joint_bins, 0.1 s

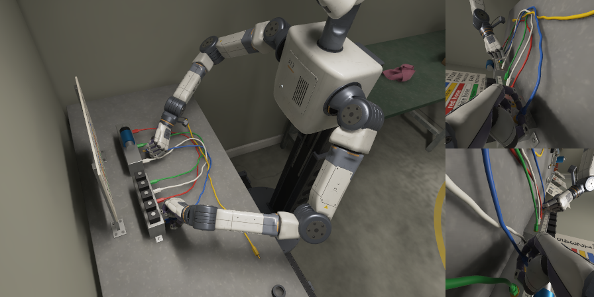R joints 37 49 -67 91 47 -15 -60, 605 -198 38, 79 -10 -60, 4 99 -10, 0, tips 17 41 106, 20 50 108, 6 45 62, -10 43 56, -22 42 51. L joints 30 27 -36 81 68 -52 -89, 615 125 42, 55 -5 -83, 7 100 -1, 3, tips 20 -33 106, 23 -58 108, 6 -45 63, -10 -43 56, -22 -42 51. Torso joints 832. Base. Camera 716 612 1026, -32 -56 -76, -91 40 9

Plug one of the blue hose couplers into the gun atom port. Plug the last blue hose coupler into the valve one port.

128 128 128 128 128 128 128 0 128 128 128 128 128 128 128 128 128 128 128 128 128 128 128 127 128 130 126 134 129 123 0 128 126 127 128 130 127 128 128 128 128 128 128 128 128 128 128 128 128 128
